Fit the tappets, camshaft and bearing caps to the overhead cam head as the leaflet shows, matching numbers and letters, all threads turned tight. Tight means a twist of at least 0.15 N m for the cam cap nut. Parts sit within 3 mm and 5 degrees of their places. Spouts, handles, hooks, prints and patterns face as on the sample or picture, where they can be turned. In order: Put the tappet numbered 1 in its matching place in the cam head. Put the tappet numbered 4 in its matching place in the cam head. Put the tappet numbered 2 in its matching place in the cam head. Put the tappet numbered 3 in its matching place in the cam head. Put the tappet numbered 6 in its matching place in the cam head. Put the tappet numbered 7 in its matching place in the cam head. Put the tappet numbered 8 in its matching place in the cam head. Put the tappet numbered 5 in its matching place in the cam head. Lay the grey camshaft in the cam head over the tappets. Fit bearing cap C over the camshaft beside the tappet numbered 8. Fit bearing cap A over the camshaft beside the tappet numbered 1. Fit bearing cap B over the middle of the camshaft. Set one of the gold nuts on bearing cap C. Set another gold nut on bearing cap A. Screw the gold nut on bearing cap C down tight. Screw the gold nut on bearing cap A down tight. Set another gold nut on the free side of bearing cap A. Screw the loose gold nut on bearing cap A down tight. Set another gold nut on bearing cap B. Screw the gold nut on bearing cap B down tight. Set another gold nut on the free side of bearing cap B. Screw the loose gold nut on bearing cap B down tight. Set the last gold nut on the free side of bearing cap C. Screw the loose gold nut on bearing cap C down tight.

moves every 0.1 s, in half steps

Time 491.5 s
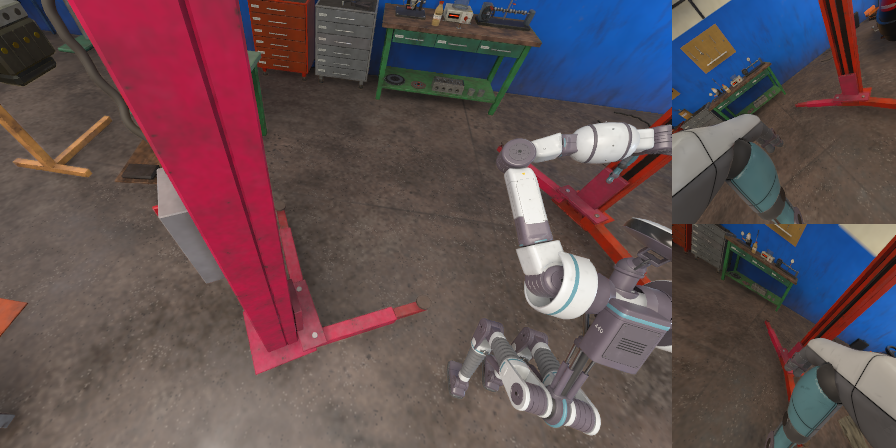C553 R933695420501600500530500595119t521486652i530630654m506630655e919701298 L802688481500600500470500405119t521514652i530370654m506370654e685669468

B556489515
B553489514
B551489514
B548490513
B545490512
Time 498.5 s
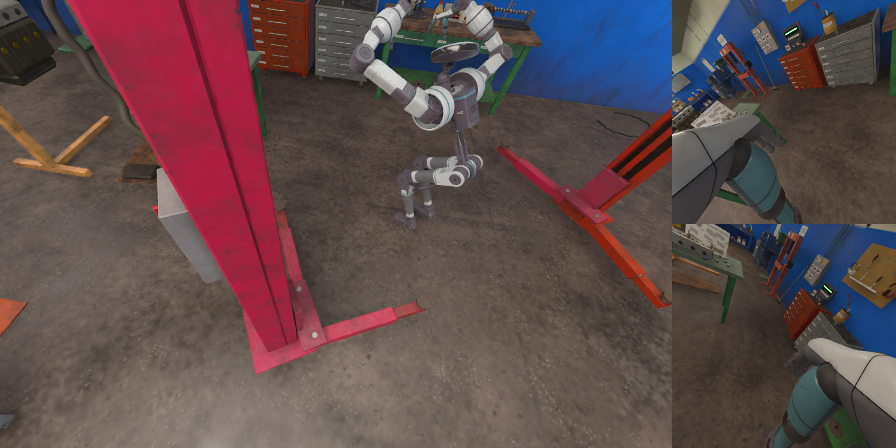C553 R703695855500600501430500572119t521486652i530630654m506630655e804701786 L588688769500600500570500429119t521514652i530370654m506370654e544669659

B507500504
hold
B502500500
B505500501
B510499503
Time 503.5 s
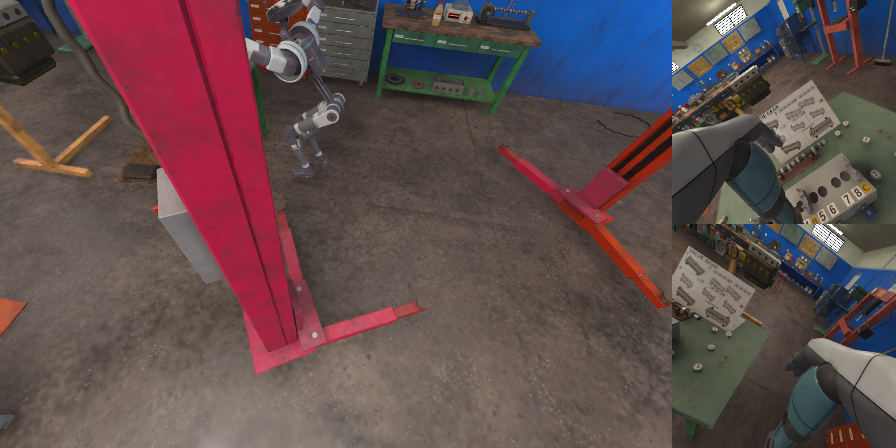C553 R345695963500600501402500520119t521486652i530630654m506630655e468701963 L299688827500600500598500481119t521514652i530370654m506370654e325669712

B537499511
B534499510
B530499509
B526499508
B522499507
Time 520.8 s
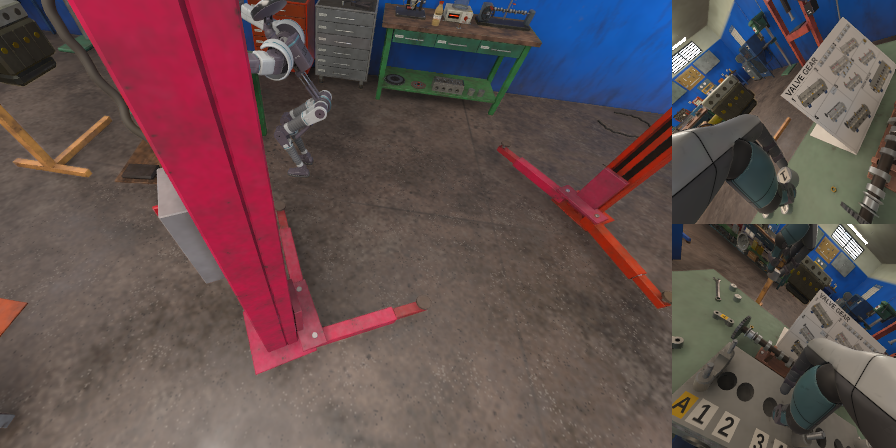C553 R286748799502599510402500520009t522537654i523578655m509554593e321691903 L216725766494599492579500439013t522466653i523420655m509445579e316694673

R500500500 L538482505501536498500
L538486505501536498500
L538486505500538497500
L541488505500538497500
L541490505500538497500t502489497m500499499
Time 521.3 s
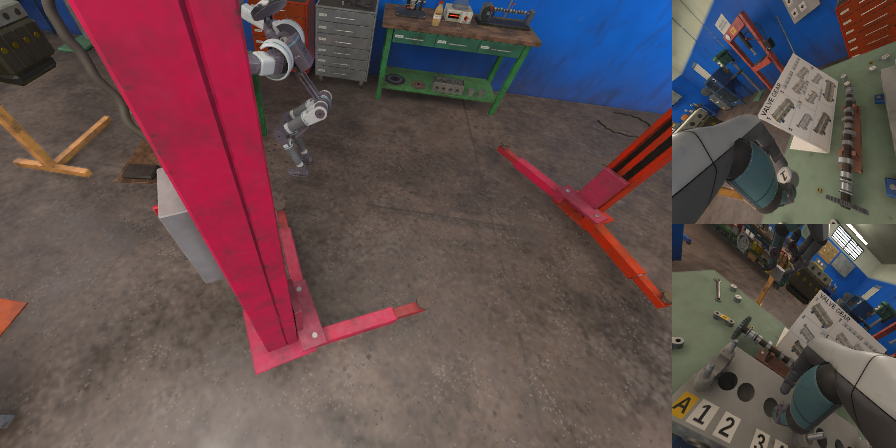C553 R286748799502599510402500520009t522537654i523578655m509554593e321691903 L227720768491599494553500415013t522466653i523420655m509445579e318697670

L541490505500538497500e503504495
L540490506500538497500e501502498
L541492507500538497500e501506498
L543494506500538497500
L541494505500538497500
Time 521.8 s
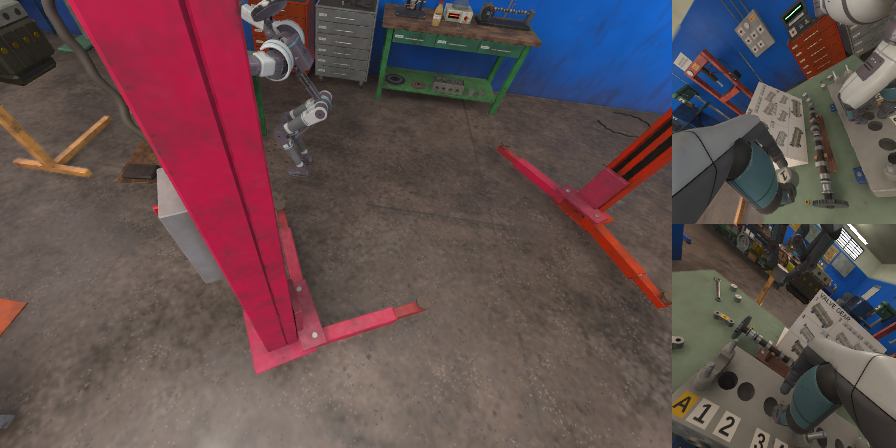C553 R286748799502599510402500520009t522537654i523578655m509554593e320692903 L238718769490599497520500402013t522466653i523420655m509444579e319699669

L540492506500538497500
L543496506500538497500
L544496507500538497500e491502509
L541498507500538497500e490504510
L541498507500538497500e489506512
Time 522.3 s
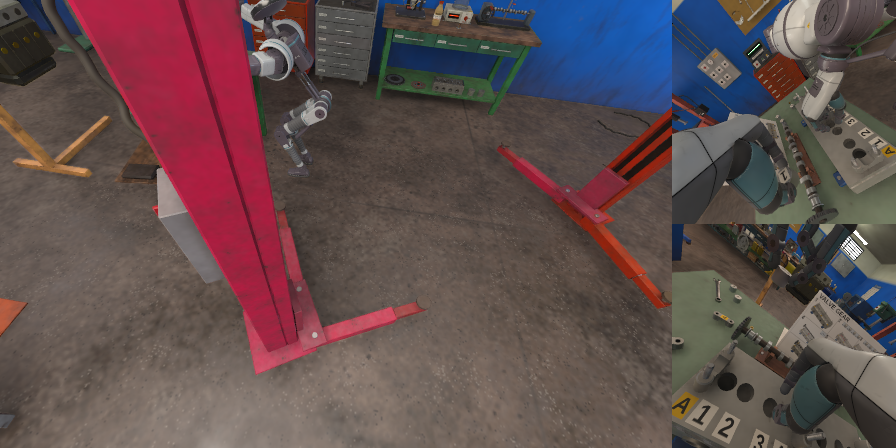C553 R286748799502600510402500520009t522537654i523578655m509554593e321691903 L249716771489599501485500401013t522466653i523420655m509444579e317701670

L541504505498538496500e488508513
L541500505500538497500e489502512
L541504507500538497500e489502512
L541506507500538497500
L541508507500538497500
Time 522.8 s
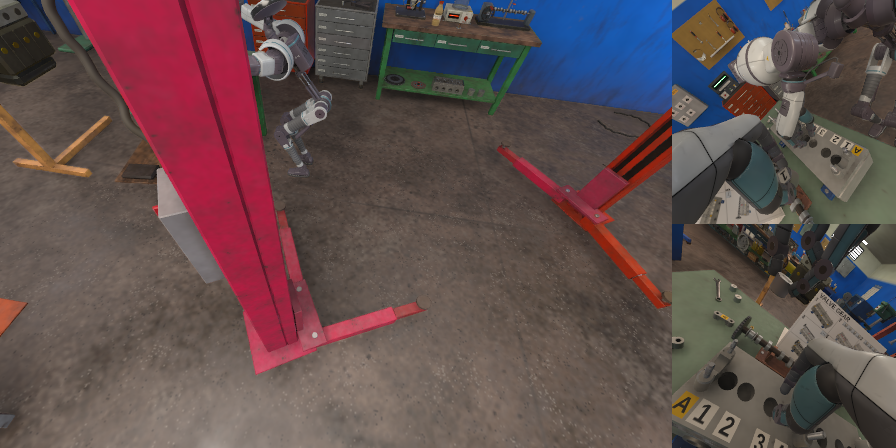C553 R286748799502599510402500520009t522537654i523578655m509554593e321691903 L260717773491599505452500413013t522466653i523420655m509444579e315703672

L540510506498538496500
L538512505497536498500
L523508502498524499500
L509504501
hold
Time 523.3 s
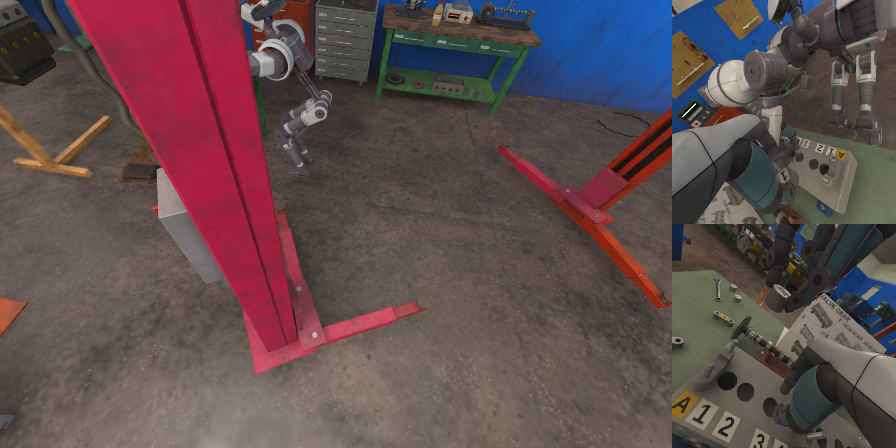C553 R286748799502599510402500520009t522537654i523578655m509554593e321691903 L268718774493600507431500427013t522466653i523420655m509444579e313705674

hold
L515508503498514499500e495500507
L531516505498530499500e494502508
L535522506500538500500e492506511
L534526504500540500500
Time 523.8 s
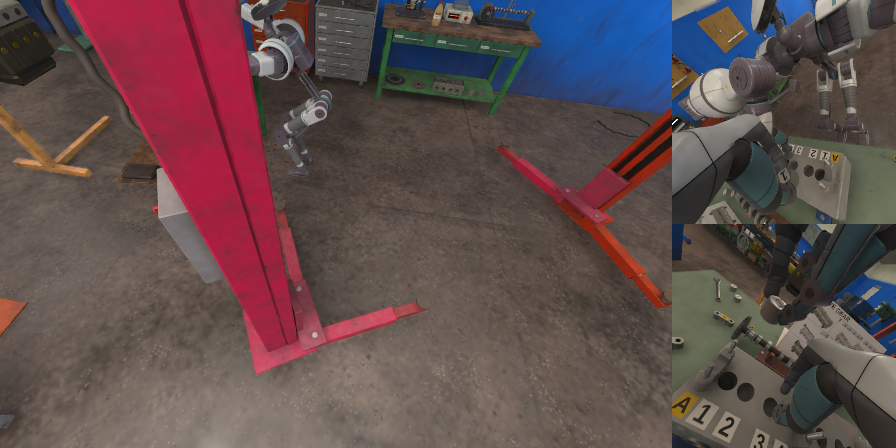C553 R286748799502599510402500520009t522537654i523578655m509554593e321690903 L273721775495600507420500441013t522466653i523420655m509444579e312706676

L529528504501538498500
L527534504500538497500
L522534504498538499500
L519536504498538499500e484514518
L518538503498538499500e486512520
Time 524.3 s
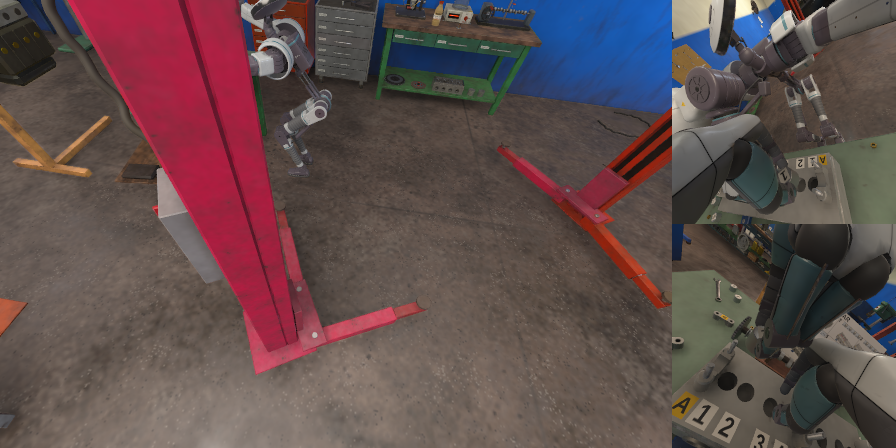C553 R286748799502600510402500520009t522537654i523578655m509554593e321691903 L280730776498600509404501473013t522466653i523420655m509444579e308710680

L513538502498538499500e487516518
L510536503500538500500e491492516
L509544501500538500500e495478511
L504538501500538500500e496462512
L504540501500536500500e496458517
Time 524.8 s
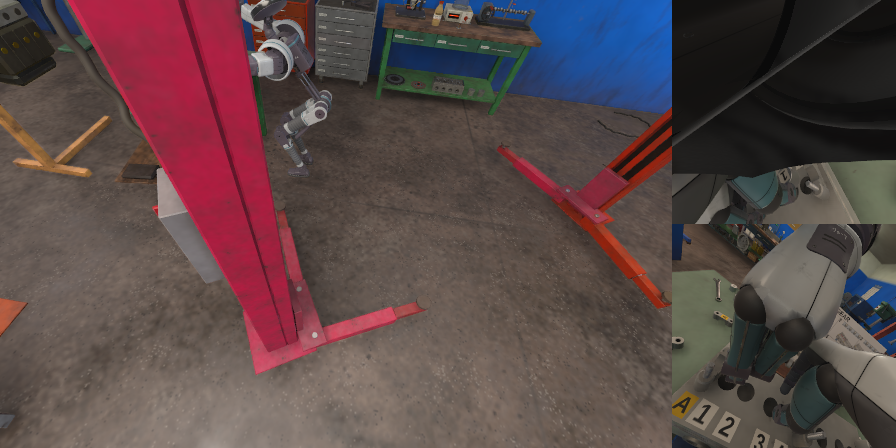C553 R286748799502599510402500520009t522537654i523578655m509554593e320691903 L283741776502600509400501508013t522466653i523420655m509444579e306708684

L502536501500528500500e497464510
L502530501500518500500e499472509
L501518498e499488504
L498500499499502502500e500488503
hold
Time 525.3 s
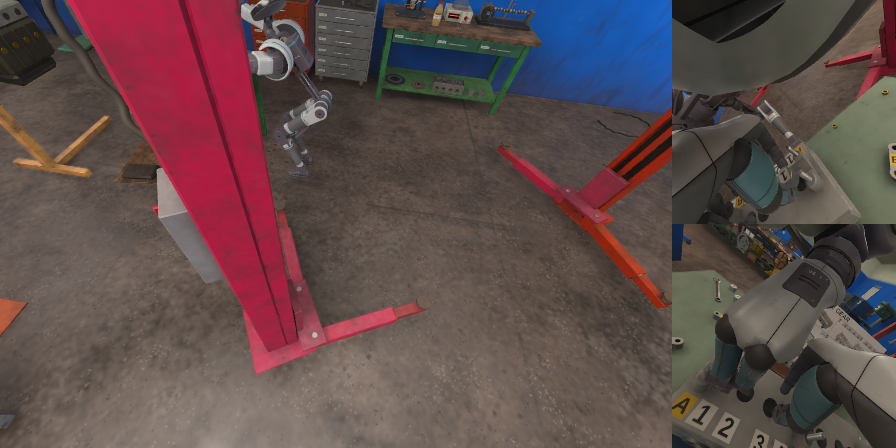C553 R286748799502599510402500520009t522537654i523578655m509554593e321691903 L283748776504600509403502523013t522466653i523420655m509444579e306702686

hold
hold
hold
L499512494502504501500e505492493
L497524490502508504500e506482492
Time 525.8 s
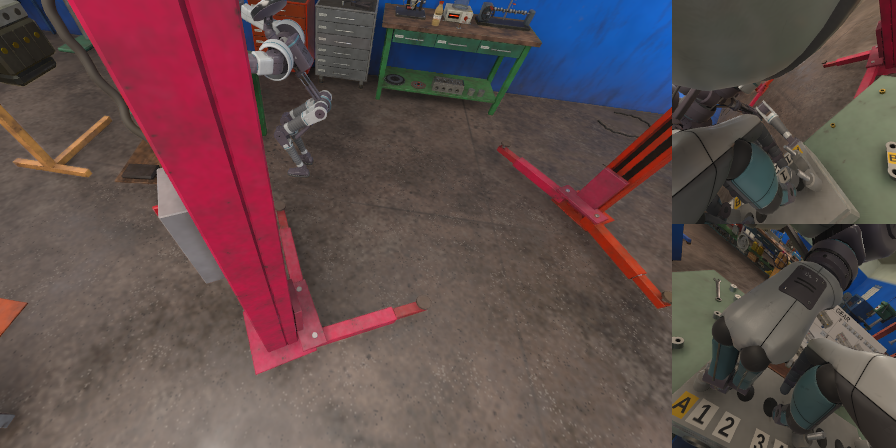C553 R286748799502599510402500520009t522537654i523578655m509554593e321691903 L283749776503600509403501525013t522466653i523420655m509444579e306701686

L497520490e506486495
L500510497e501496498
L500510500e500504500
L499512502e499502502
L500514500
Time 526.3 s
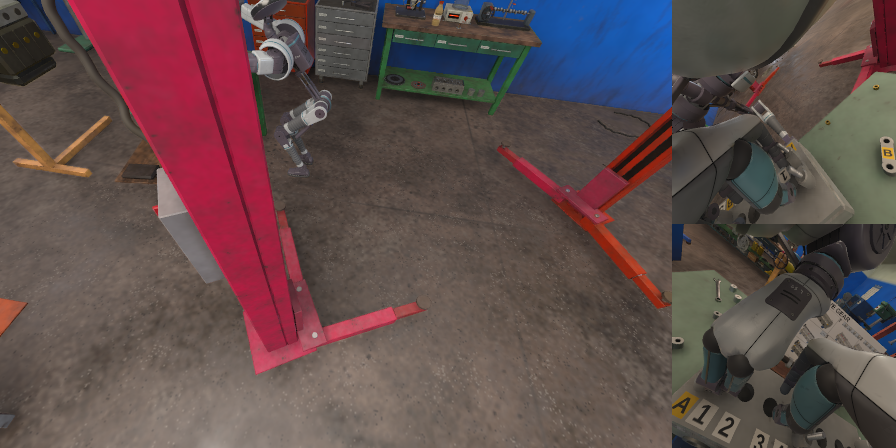C553 R286748799502599510402500520009t522537654i523578655m509554593e321691903 L282753775502600509404500527013t522465653i523420655m509444579e307700685

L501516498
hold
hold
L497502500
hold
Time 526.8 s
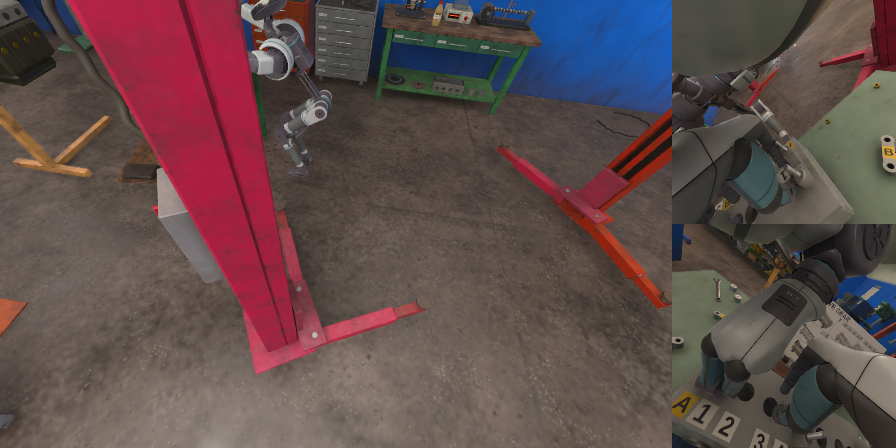C553 R286748799502599510402500520009t522537654i523578655m509554593e321691903 L283755775502600509404500526013t522465653i523419655m509444579e306701685

R500500500t500499499i500502500 L498502499t500492499i501509498
Rt500496499i500505500 Lt500497499i500503499
Rt500492500i499508500 Lt500501500i500499500
Rt500489500i499510500
Ri499508500 Lt500501500
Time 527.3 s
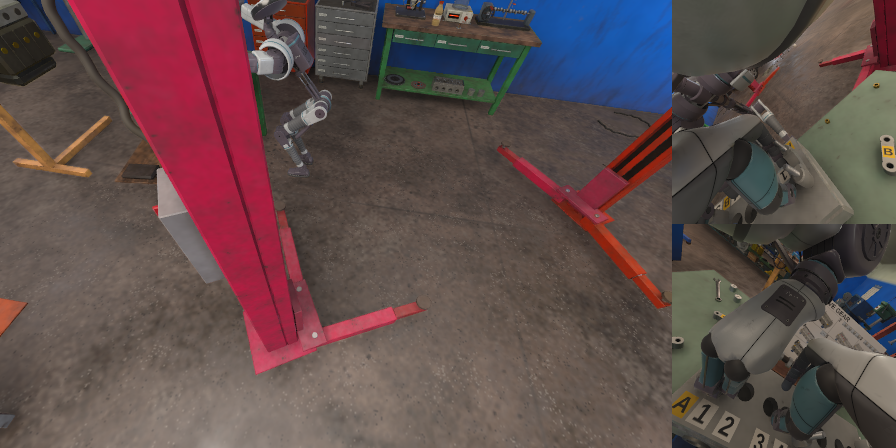C553 R286748799502599510402500520022t522528653i523588655m509554593e321691903 L283755775502600509404500526016t522467653i523417655m509444579e306701685

Lt500501500i500499500
Lt500503500i500497500
Lt500507500i499492500m500501504
Li499490499m500502508
Lm500502509
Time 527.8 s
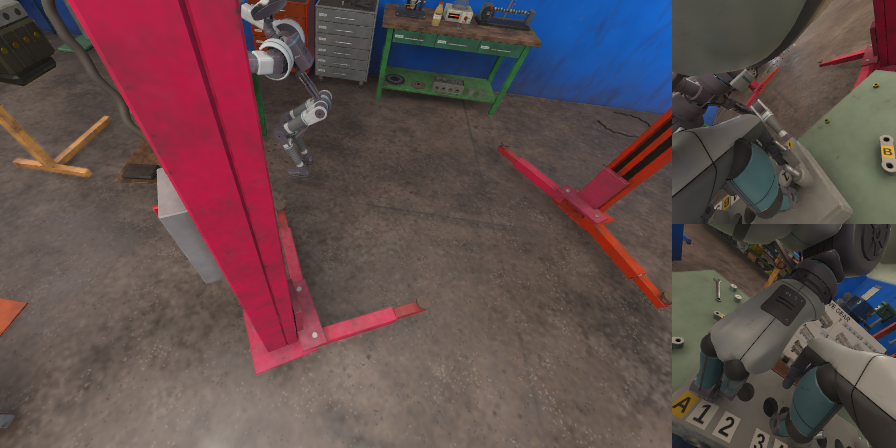C553 R286748799502599510402500520027t521525653i522591655m509554593e321691903 L282755775502600509404500526025t522473653i522409654m509446584e306701685

Li500498500m500501509
Lt499501500i500501500m500500506
Lm500499504
Li500502500
hold
Lm500500501
R500496500 L500498500
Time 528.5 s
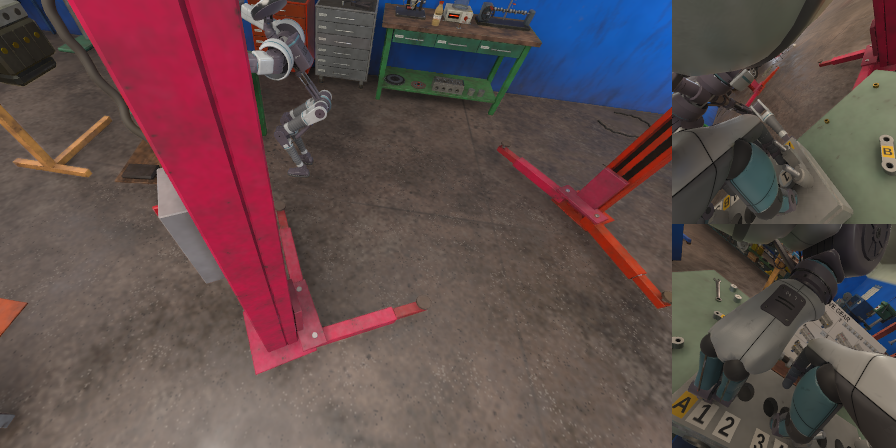C553 R286748799502599510402500520027t521525653i522591655m509554593e321691903 L282755775502600509404500527026t521474653i522409655m509446592e306701685

R498478506500496500500 L500484500
R495458514500492500500 L497470500500494500500
R485446538500486500500 L492456501500482500500
R475446566498482499500 L484452501500470500500
R467464587498482499500e558506591 L473458503500462500500e511480488
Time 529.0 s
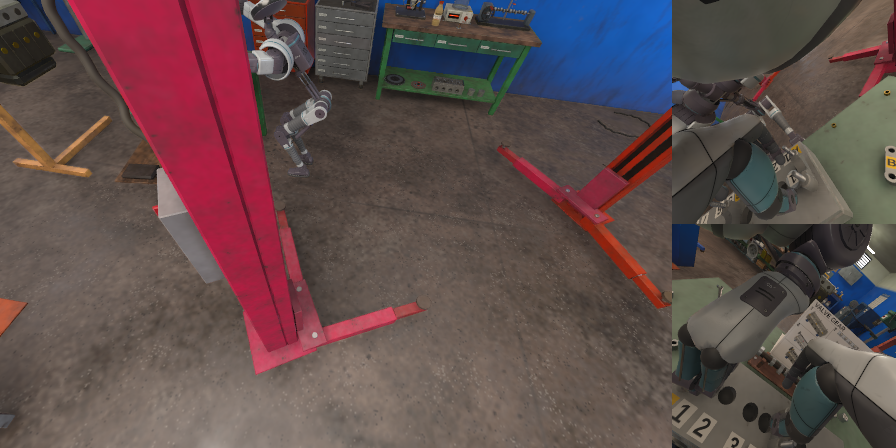C553 R283737807501599510401500511027t522525653i522591655m509554593e327688913 L281746775501600509401499514026t521474653i522410655m509446593e307698684

R463488596498482499500e562518591 L462468505501462498500e507482493
R459506599500480500500e564530590 L455474505501462498500e504488498
R459514599499480502500e564534585 L452480502500462500500e506490499
R462522598499482502500 L450484501502462501500e505490496
R463526596500482500500 L448488500502462501500
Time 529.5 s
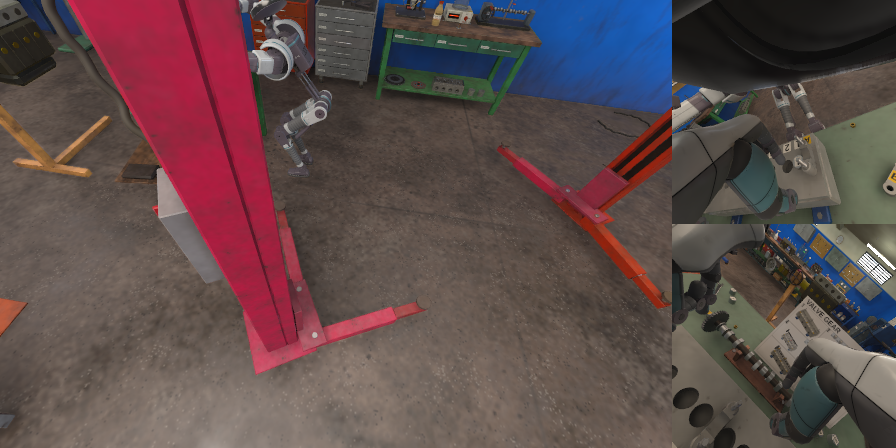C553 R272738833499600510400500493027t522525653i522591655m509554593e344696936 L269740776498600509402500479026t521474653i522410655m509446593e309695683

R464528595500482500500e561538563 L448490497500462500500
R462530594497482500500e564536558 L448492497500464500500
R464534595497480500500e559534547 L448496497502464501500
R463538596500480500500e554536541 L449500496502462501500e501506496
R462532594499482502500e550528536 L447496494500462503500e503506492
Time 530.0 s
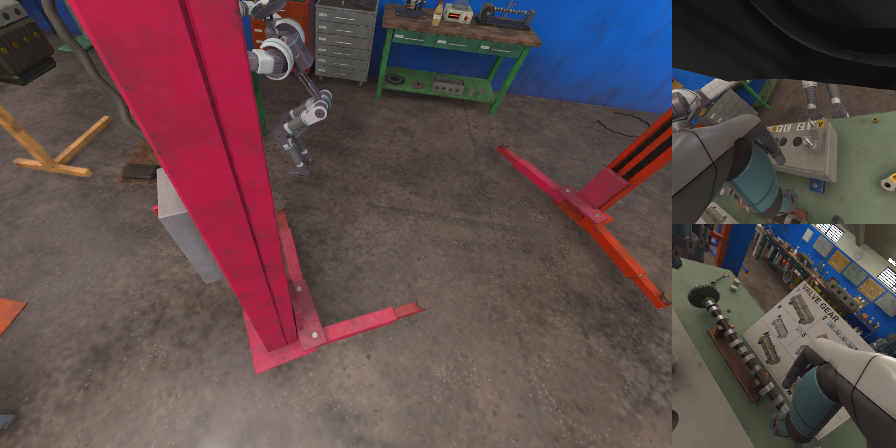C553 R262746859498600510403500475027t522525653i522591655m509554593e359705950 L255737775495600508416500446026t521474653i522410655m509446593e309693683

R465538593500482500500e547532531 L450504491499462502500e505506493
R462532594499482502500e540526526 L449498493502462501500e506494492
R464536595499482502500e536522521 L450500491502462501500
R465540590500480500500 L449500488500462500500
R468546583500482500500 L448500487499462502500
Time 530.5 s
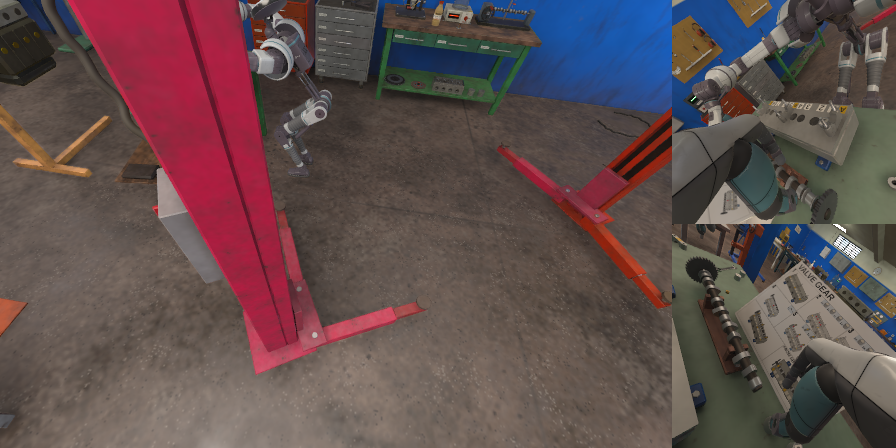C553 R253756884497600509409501458027t522525653i522591655m509554593e370712956 L241737773493600506440501420026t521474653i522410655m509446593e310693682

R479548554500488500500 L448506487500462503500
R490540525499494502500 L449502486502462501500
R497522505 L451500482502462501500
R501506498502498501500 L452502481500462503500
L452502481499462502500e507492493
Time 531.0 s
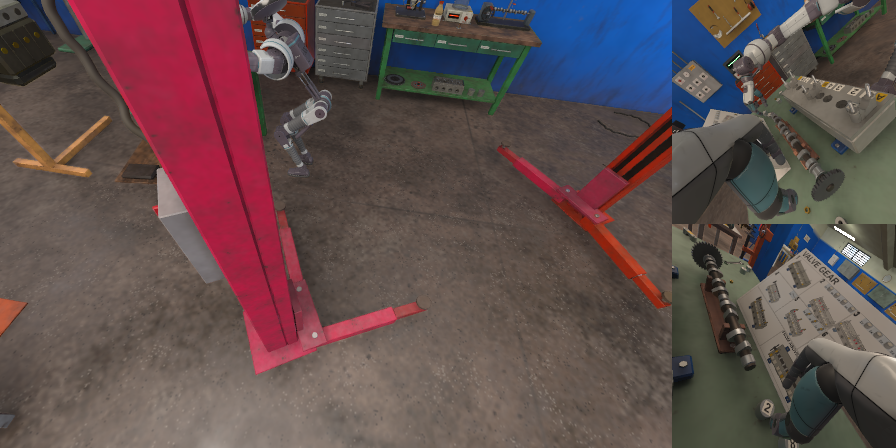C553 R249765891496600508412500453027t522525653i522591655m509554593e371717957 L227738768491600503471500404026t521474653i522410655m509446593e311694681

Re500494500 L451504482500464500500e508490496
L451504482502464501500e507494493
L452504481500462503500e505494493
R500500500 L455506477499462502500e503496495
L455508477499462502500e506492495
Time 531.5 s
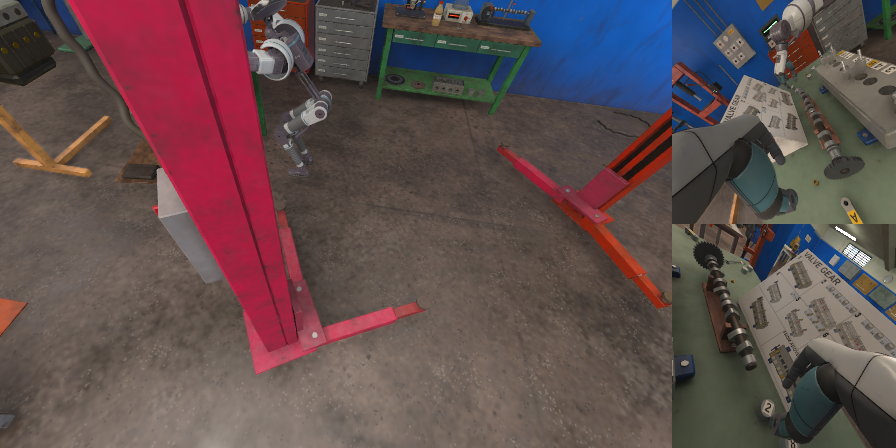C553 R250765891496600509412500452027t522525653i522591655m509554593e371716957 L214740763491600500506500400026t521474653i522410655m509446593e311692680

L453510476500462503500e506490495
L456510476500462503500
L457512474499462502500
L457514474499462502500
L460516474500462500500
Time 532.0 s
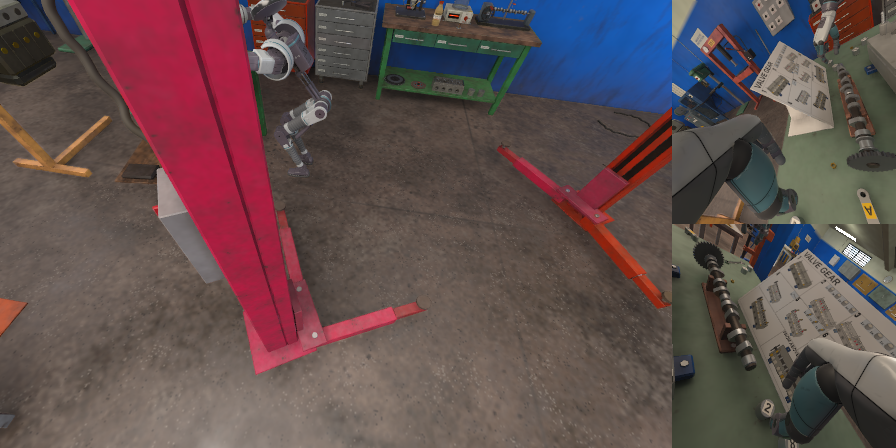C553 R250765891496600509412500452027t522525653i522591655m509554593e371716957 L202742756492600496541500409026t521474653i522410655m509446593e312690680

L461518472500464500500
L460520474499464502500e501486506
L461524475499462502500e500484507
L466528476499462502500e501488506
L470534473499462502500e501488506
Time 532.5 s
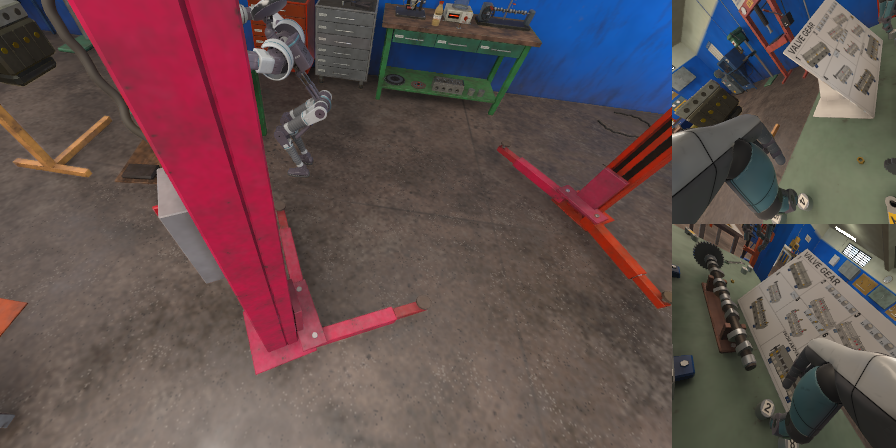C553 R250765891496600509412500452027t522525653i522591655m509554593e371716957 L192748749494600494569500428026t521474653i522410655m509446593e312688682

L473538476499462502500e499494504
L477542481499462502500e495506504
L482550487499462502500e495510504
L489552492499464502500e492520501
L492544497499474502500
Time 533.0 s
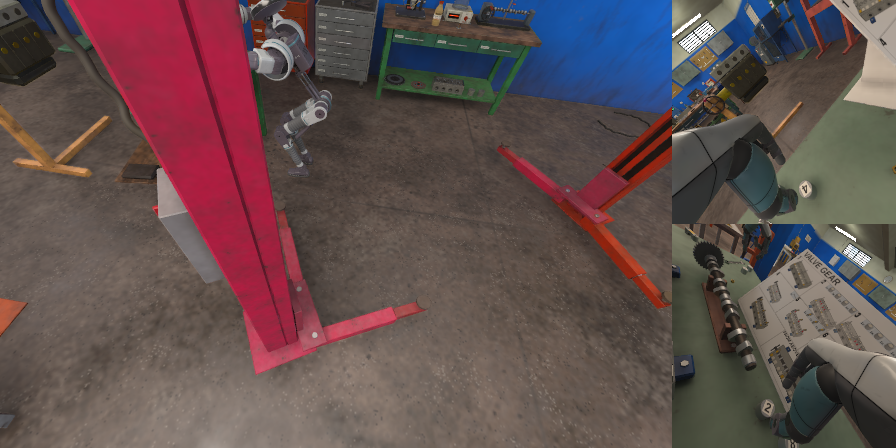C553 R250765891496600509412500452027t522525653i522591655m509554593e371716957 L186760744496600492590500457026t521474653i522410655m509446593e310690683

L498536499499486502500
L502522501
L502506501500498500500
hold
hold
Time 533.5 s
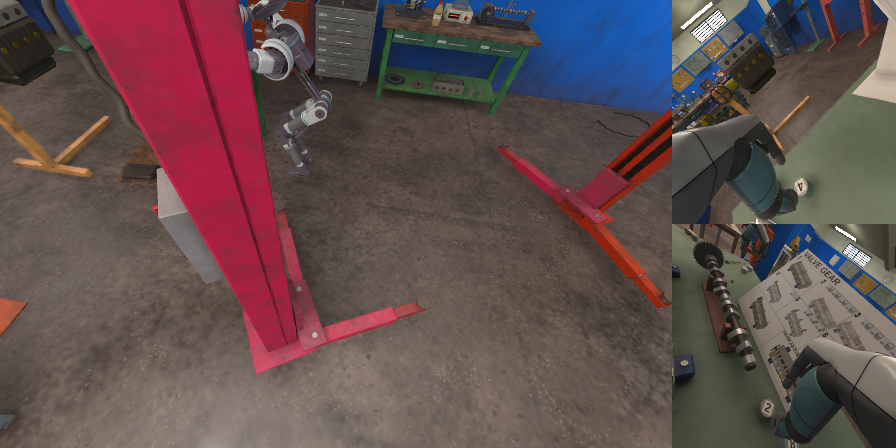C553 R250765891496600509412500452027t522525653i522591655m509554593e371716957 L186765744497600492593500463026t521474653i522410655m509446593e310691683

hold
R500522500 L501522498
R500544500 L504544498498502499500
R500558500 L504560498e493518503
R498556499500498500500 L502558501
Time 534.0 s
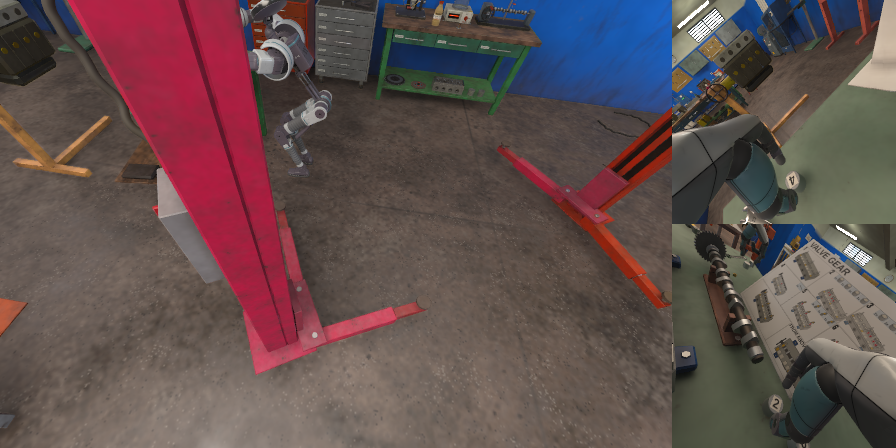C553 R249774891496600509412500452027t522525653i522591655m509554593e371719957 L186774743497600491593499462026t521474653i522410655m509446593e309694683

R500542500 L502542501
R500522500 L500522500499500502500
R502508501 L501508498
hold
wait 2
Lt500498500i500503500
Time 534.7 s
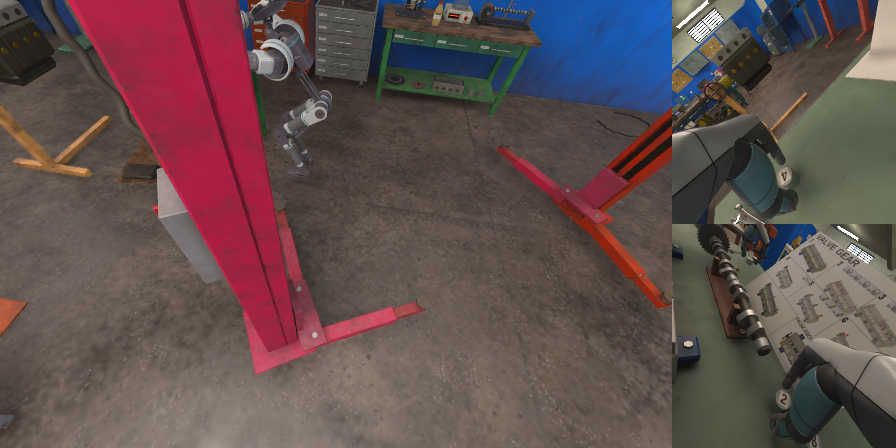C553 R249778891496600509412500452027t522525653i522591655m509554593e371722957 L186778743497599490593500462026t521474653i522410655m509446593e308696683

Lt500494500i501506500
Lt500491500i501509500
Lt500501500i500501500
Lt500497500i500504500m500500499
Lt500501500i500501500m500500501
Lt500497500i500504500m500500501
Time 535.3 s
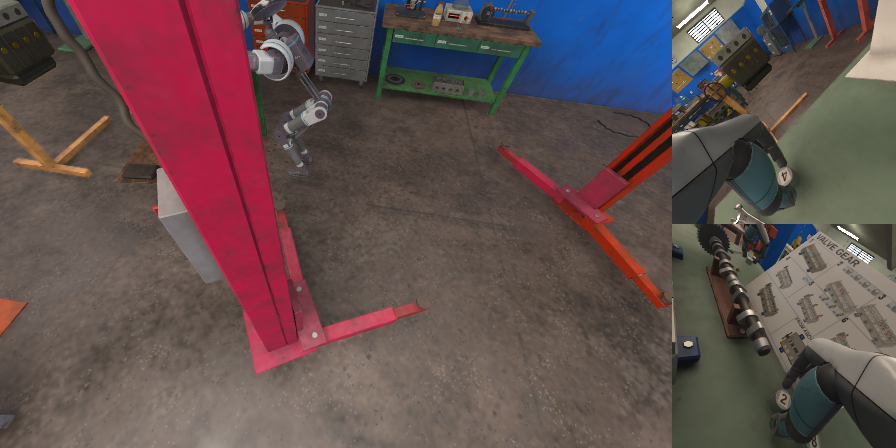C553 R250778891496600509412500452027t522525653i522591655m509554593e371722957 L186778743497599491593499462017t521468653i523417655m509446592e308696683

Lt500496500i500504500m500500501
hold
Lt500499500i500502500m500500499
Lt501495499i501506498m500500497
Lt501491498i502510497m500501496
Lt501489497i502511497m500501496
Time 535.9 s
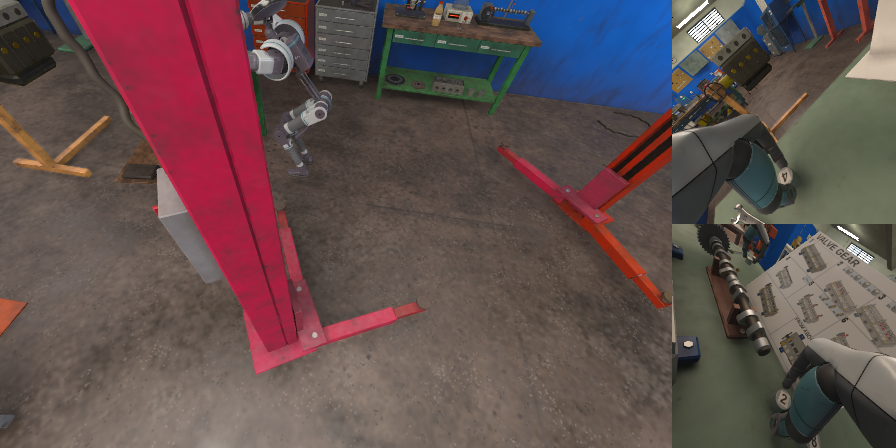C553 R250778891496600509412500452027t522525653i522591655m509554593e371722957 L186778743497599491593500462014t522467653i523420654m509446591e308696683

Lt501488497m500500496
Li501511497m500500496
Lm500500496
Lm500500496
hold
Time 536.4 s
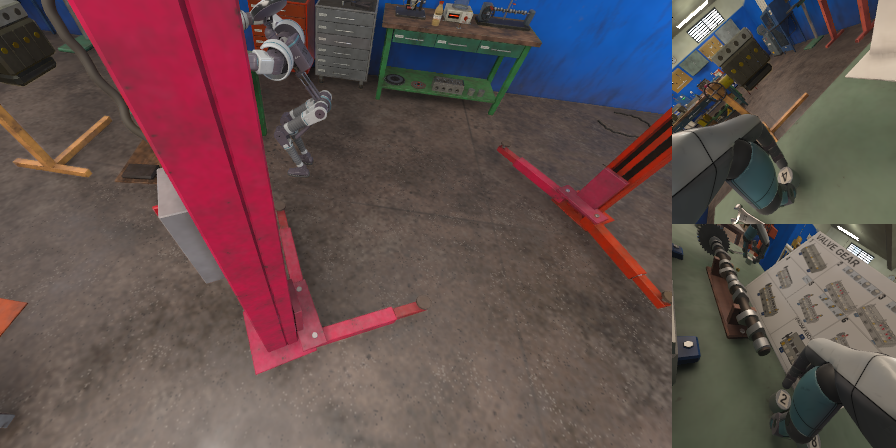C553 R250778891496600509412500452027t522525653i522591655m509554593e371722957 L186778743497599490593499462013t522466653i523420654m509446584e308696683

L500494500m500500496
L502482501500502500500
L503466502500512500500
L509450504500526500500m500499498
L517444507501534498500e510502483
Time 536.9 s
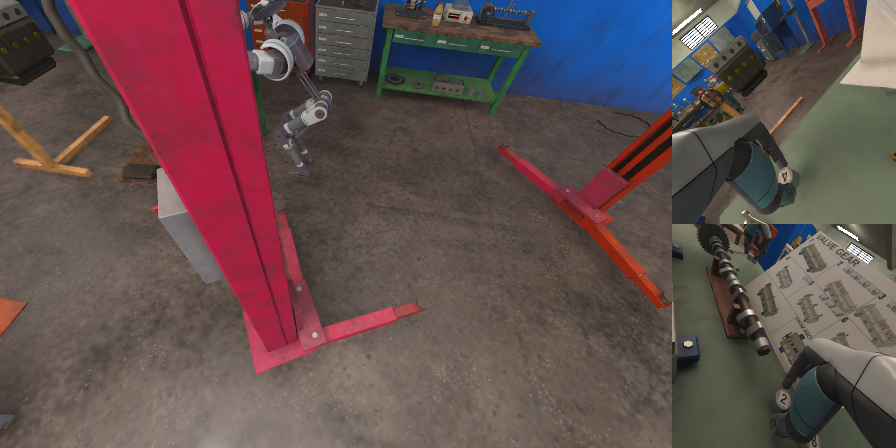C553 R249778891496600509412500452027t522525653i522591655m509554593e372722958 L187772744496599491588500453013t522466653i523420654m509446580e310696681

L523446512501538498500e513500482
L529452518500540500500m500499499e513502482
L535460523500540500500e509506484
L541464525501538498500e509508484
R501502498 L546470525501538498500e508508486
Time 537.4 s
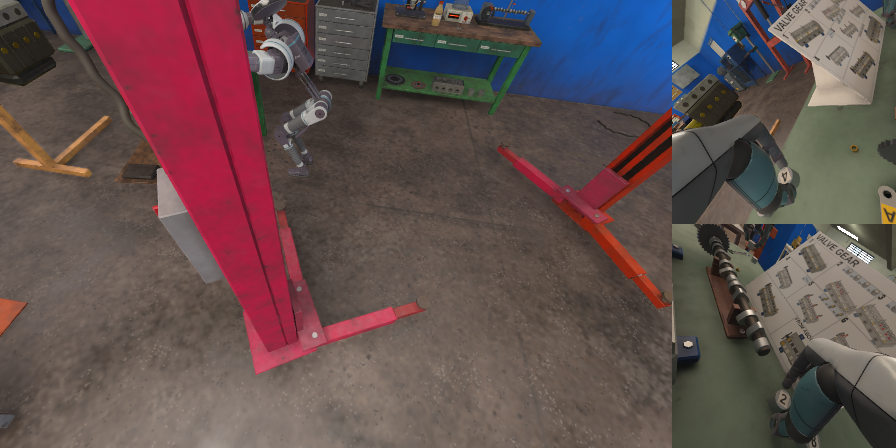C553 R250778891496600509412500452027t522525653i522591655m509554593e372721957 L196760749493599493567500425014t522466653i523420654m509444579e313697677

L545472527501538498500e504508491
L546476528501540498500e502508494
L549480530500540497500e503506495
L549480530500538497500e501502498
L549484530500538497500e500504500
